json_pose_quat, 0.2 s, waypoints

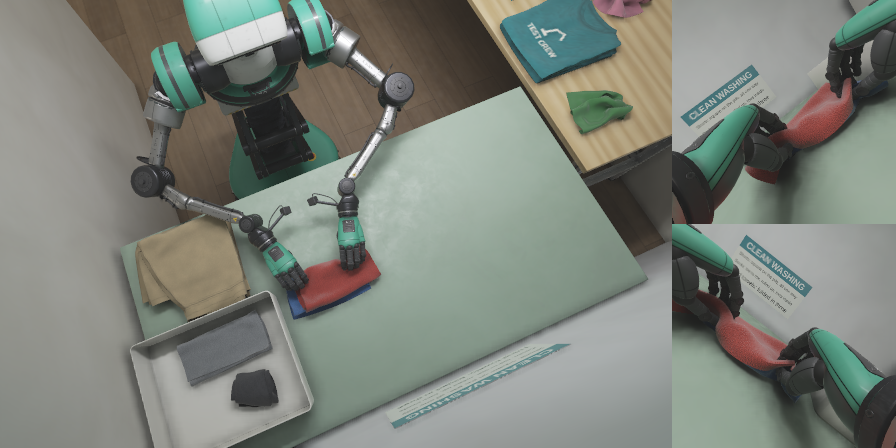R 717 -99 30, 63 18 -76, 73 21 65, 3, tips 16 43 121, 21 61 125, 3 62 125, -13 58 122, -27 60 109. L 721 42 27, 61 -22 -76, -72 23 -65, 9, tips 17 -43 121, 22 -66 126, 4 -67 125, -13 -65 122, -28 -63 109. Base. Camera 934 -54 1206, -27 9 -96, 39 92 -2
{"right": {"position": [0.717, -0.099, 0.030], "rotation": [0.209, 0.562, 0.751, 0.278], "gripper": 0.003, "thumb": [0.016, 0.043, 0.121], "index": [0.021, 0.061, 0.125], "middle": [0.003, 0.062, 0.125], "ring": [-0.013, 0.058, 0.122], "little": [-0.027, 0.060, 0.109]}, "left": {"position": [0.721, 0.042, 0.027], "rotation": [0.195, -0.549, 0.761, -0.285], "gripper": 0.009, "thumb": [0.017, -0.043, 0.121], "index": [0.022, -0.066, 0.126], "middle": [0.004, -0.067, 0.125], "ring": [-0.013, -0.065, 0.122], "little": [-0.028, -0.063, 0.109]}, "base": [0.000, 0.000, 0.000]}

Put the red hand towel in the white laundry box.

{"right": {"position": [0.719, -0.098, 0.030], "gripper": 0.000, "thumb": [0.019, 0.066, 0.109], "index": [0.020, 0.043, 0.118], "middle": [0.004, 0.052, 0.121], "ring": [-0.013, 0.057, 0.122], "little": [-0.027, 0.058, 0.109]}, "left": {"position": [0.722, 0.041, 0.029], "gripper": 0.000, "thumb": [0.019, -0.066, 0.109], "index": [0.020, -0.047, 0.119], "middle": [0.005, -0.057, 0.122], "ring": [-0.012, -0.061, 0.122]}}
